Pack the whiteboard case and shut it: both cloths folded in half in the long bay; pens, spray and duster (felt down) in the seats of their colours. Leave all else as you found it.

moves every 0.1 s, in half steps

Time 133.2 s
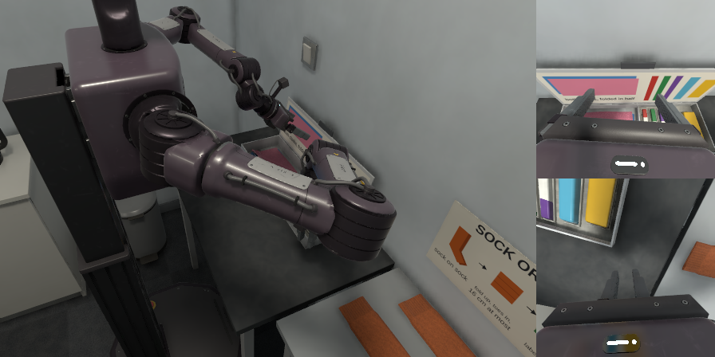C541 R529689399500600500573500432024e530592331 L531653493574560531537503407110e436590535

R497494401500484500500 L555472482504490478500
R494492402499484502500 L536480489503492484500
R493492404499484502500 L518486495
R494492406500484500500 L503494499499500497500
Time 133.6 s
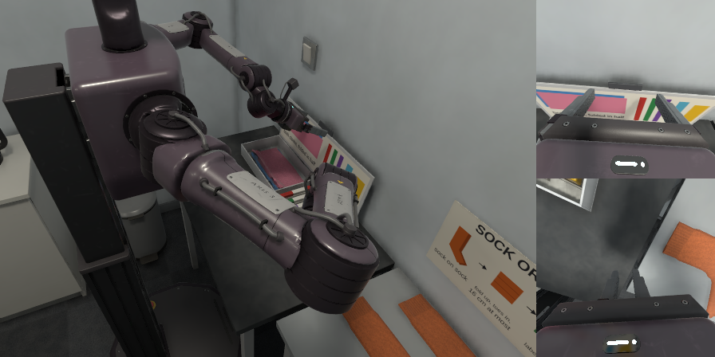C541 R529688377499600500581501442024e517589311 L541649490578550537543500410110e444592531

R493492412498486499500
R493494421498488499500
R495496440500490500500
R498496459500494500500
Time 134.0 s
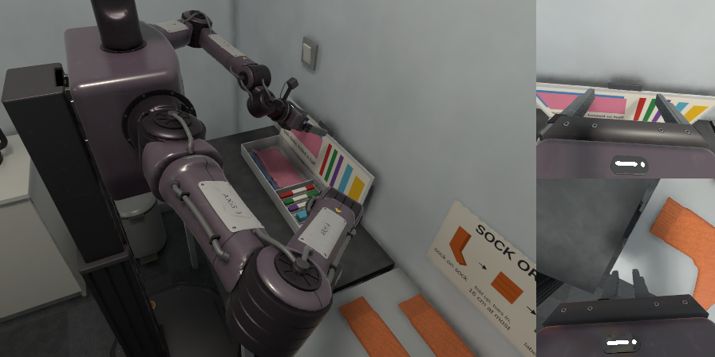C541 R528687360500600501586501450024e502586298 L541649490578550537543500409110e443591531

R499496479498496499500
hold
hold
hold
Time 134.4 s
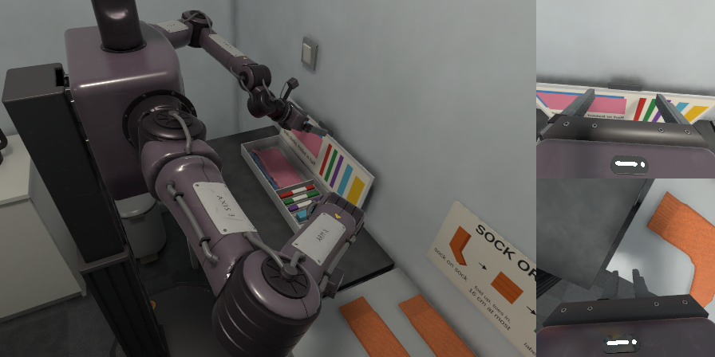C541 R528686357500600500587500451024e500585297 L541649490578550537542500409110e443591532

hold
L496498500
R498500504 L495498502
hold
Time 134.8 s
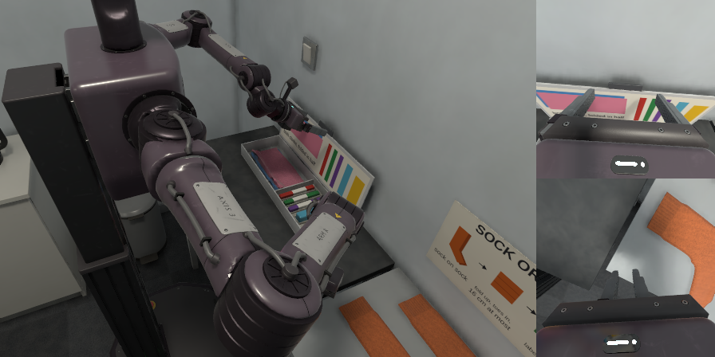C541 R528687358500600500587500451024e500585297 L541649490578550537543500409110e443591532

R497498501
hold
hold
L508506506
L523514513
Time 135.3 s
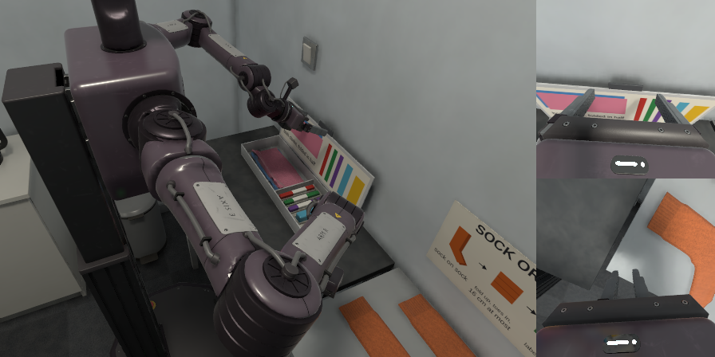C541 R528686358500600500587500451024e500585297 L542649491578550537542500409110e444591532

L532516517
L532518516e524486492
L526514515
L519510511
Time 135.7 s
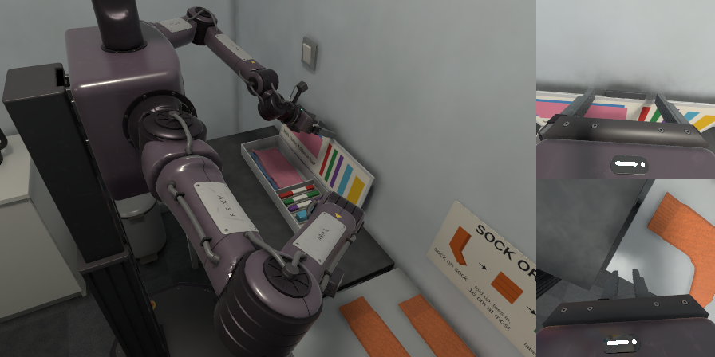C541 R528686358500600500587500451024e500586297 L549653494578550537543500409110e448589530

L514510509
L510508507
L505504504
hold
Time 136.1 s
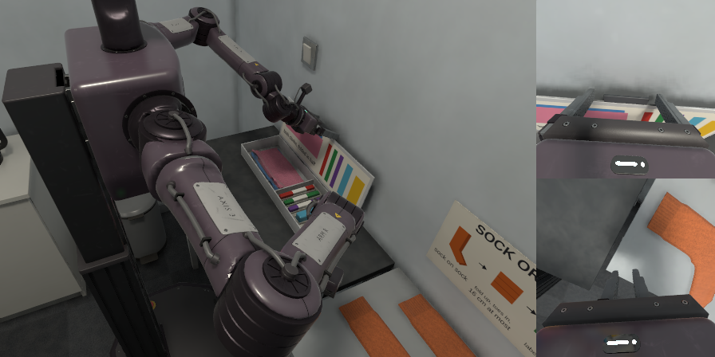C541 R528686358500600500587500451024e500585297 L552655496578550537543500410110e449589529

hold
hold
L497498501502498501465
hold
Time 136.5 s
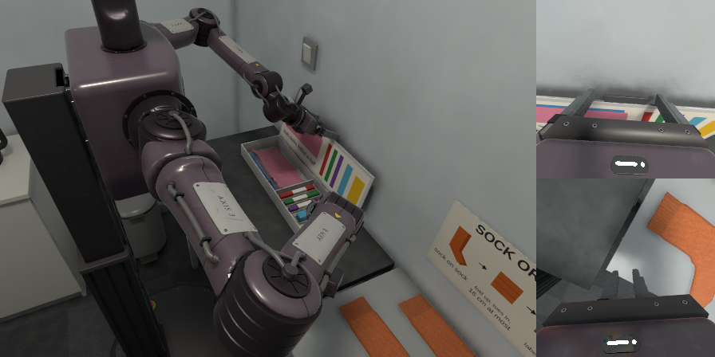C541 R528686358500600500587500451024e500585297 L552655495578550538543501410110e449589529

hold
hold
hold
hold
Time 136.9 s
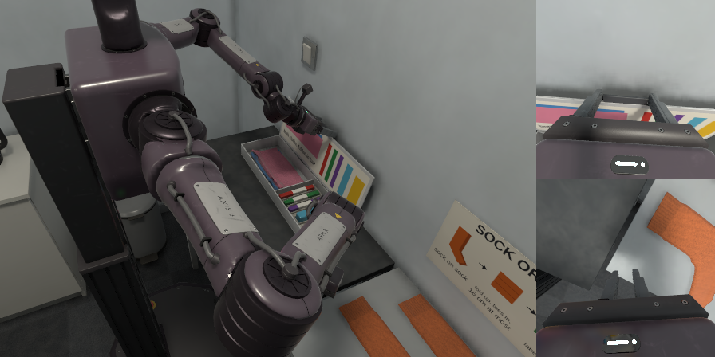C541 R528686358500600500587500451024e500585297 L552655495578550538543501410080e450589529

hold
hold
L489498499
L478496494499500502500
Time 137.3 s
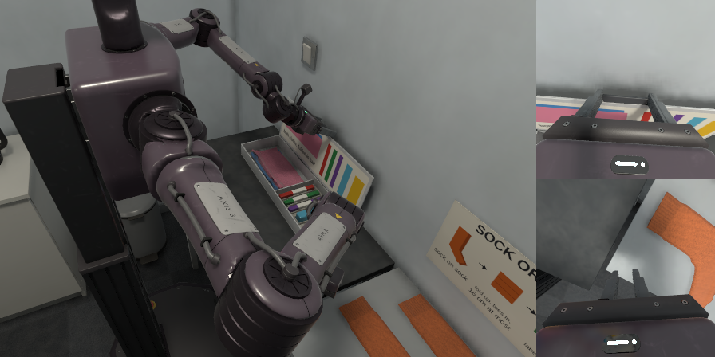C541 R528686357500600500587500451024e500585297 L551655495578550538543501410080e449589529

L464496487497500505500
L451496481497502507500e483512507
L440500473496502509500e485516508
L432506470495502511500e483526503
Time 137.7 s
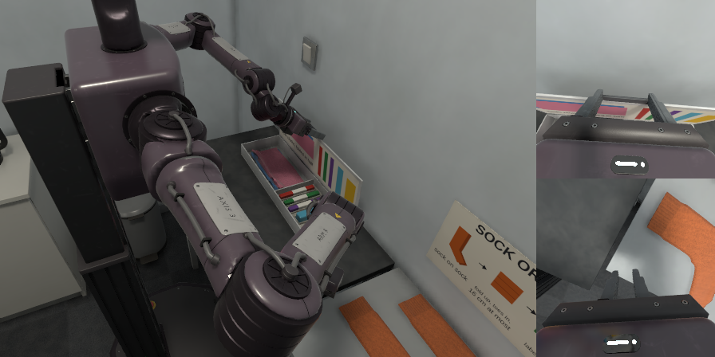C541 R528686358500600500587500451024e500585297 L540655490575555536543500410080e445593530

L432512472495502511500e485534499
L433518473497500512500e494542495
L435524473495500511500e489546490
L436530472495500511500e485558490
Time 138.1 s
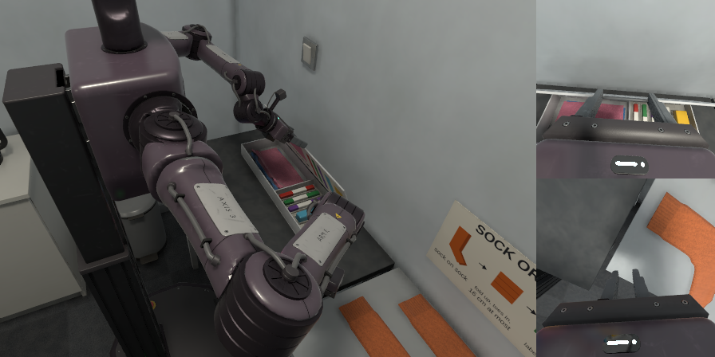C541 R528686357500600500587500451024e500586297 L526660483571563533543500410080e442601530

L438536472495500511500e476570486
L441542474497500512500e468568487
L447546477496500509500e463548489
L450552478496500509500e476520500
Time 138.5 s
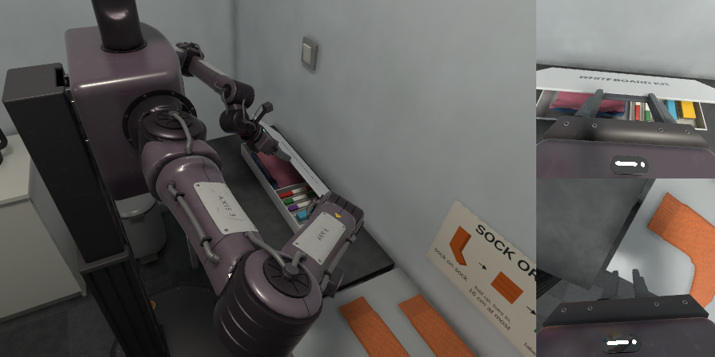C541 R528686358500600500587500451024e500585297 L514670478565569531543500410080e435614528

L452558479497500512500e498500504
L458562482495500511500e511480505
L465564485495500511500e521478503
L470566488495500511500e523482498
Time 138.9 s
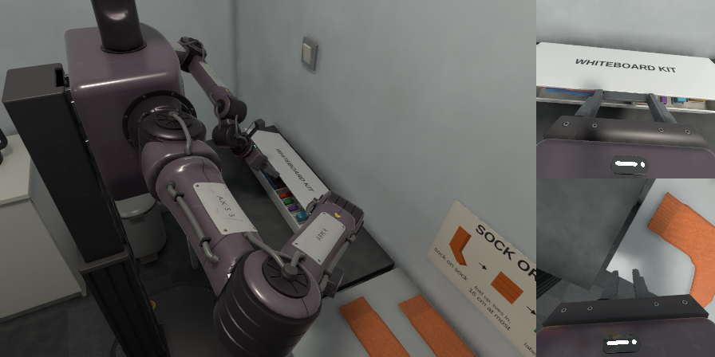C541 R528686358500600500587500451024e500586297 L506684474560575528543500410080e437611529

L477560491495500511500e524486496
L483556494496500509505e521492492
L486548498497500507500e519494493
L489538499498500508500e515504492
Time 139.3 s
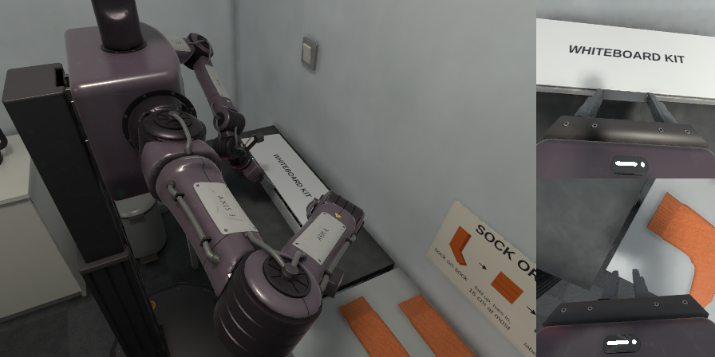C541 R528686358500600500587500451024e500586297 L503695472555579526543500410080e442608528

L491532500e510506494
L494524499498500504500e507504495
L493516501
L495514502
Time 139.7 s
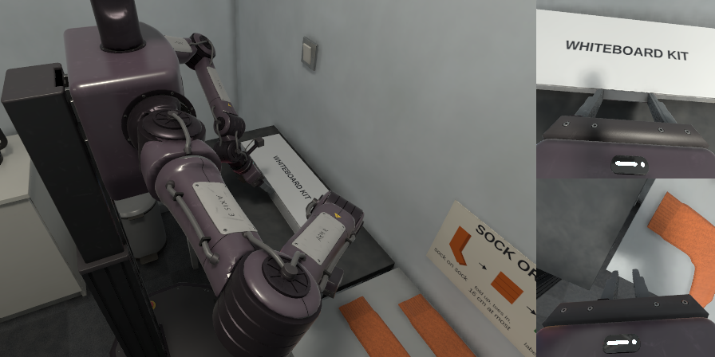C541 R528686357500600500587500451024e500585297 L503699472555580526543500410080e444608527

L495510502
L495506502498500504500
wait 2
L495504502499500502530
hold
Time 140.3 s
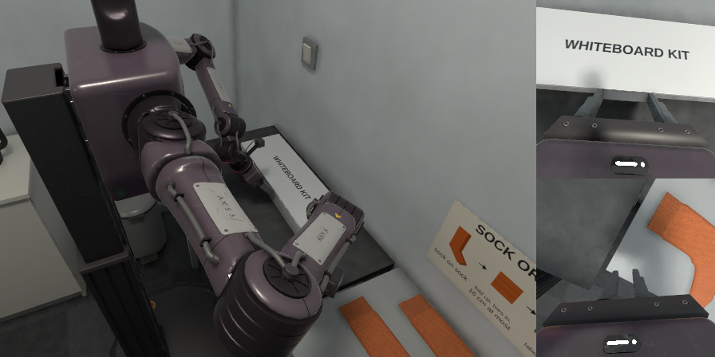C541 R528686357500600500587500451024e500585297 L503699472554580526543500410080e444608527

hold
hold
hold
hold
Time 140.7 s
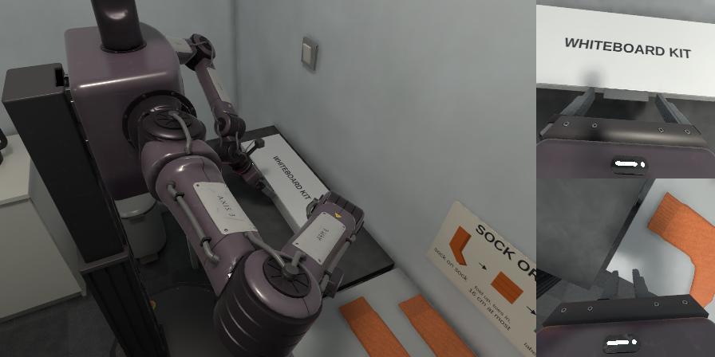C541 R528686358500600500587500451024e500585297 L503700472553581525543500410110e444608527

hold
hold
L495492497
L486480493
L475466492499500502500
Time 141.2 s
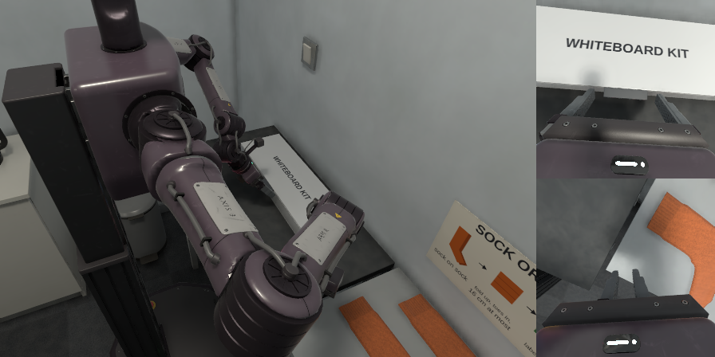C541 R528686358500600500587500451024e500585297 L501698472553581525543500410110e442609527

L463454493498500504500
L455452496497500507500e444548497
L455456501496500509500e451558486
L463462504496500509500e478542481
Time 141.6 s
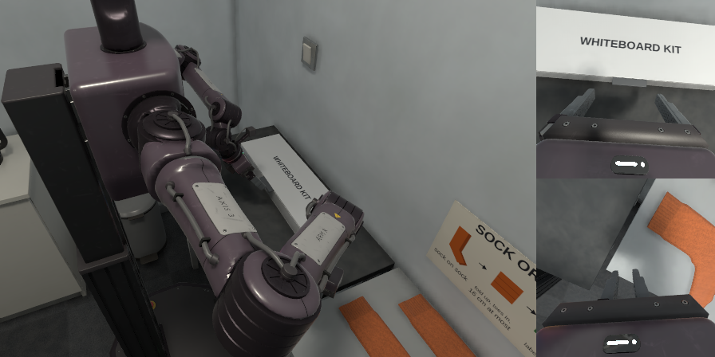C541 R528686358500600500587500451024e500586297 L493688470549584523542500409110e431619527

L471472506497500507500e519496493
L482484505497500505500e536468504
L491494505e523478502
Le510494498
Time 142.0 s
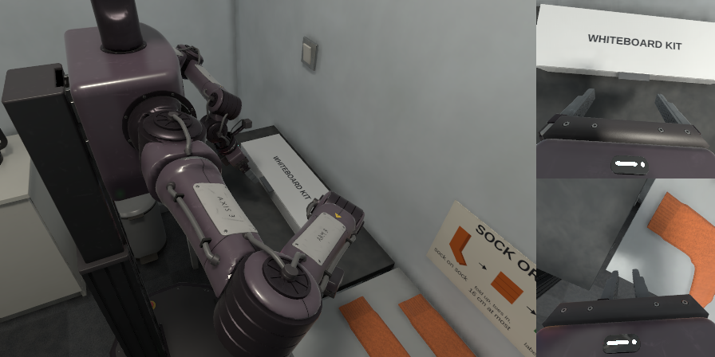C541 R528687358500600500587500451024e500586297 L489684471546587521542500409110e434616527

hold
hold
hold
hold
